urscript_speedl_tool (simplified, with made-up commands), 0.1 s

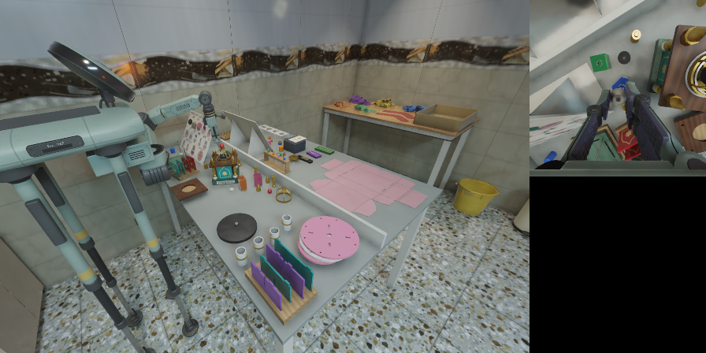R -313 475 1279, 9 99 10, 18 8 -98, 22. Base. Camera 663, -2 51 86, 100 4 0

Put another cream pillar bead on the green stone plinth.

speedl(in_tool([-0.256, -0.081, -0.019, -0.08, -0.10, 0.11]), a=5)
rq_move(225)
set_base([0.000, 0.000, 0.00])
